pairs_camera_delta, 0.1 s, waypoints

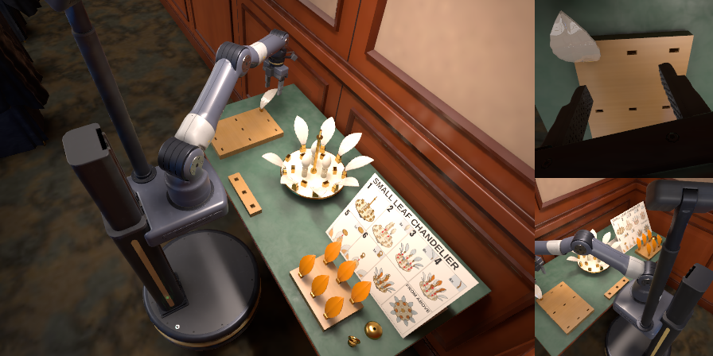R 27 -400 1530, -8 68 73, 67 57 -47, 67. Base. Camera 1096, 1 -63 -78

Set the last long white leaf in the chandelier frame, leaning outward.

position x=-22 y=-21 z=+44 rotation rx=+0.4 ry=+5.8 rz=+6.4 | base forward=+0 left=+0 turn_left=+0.0
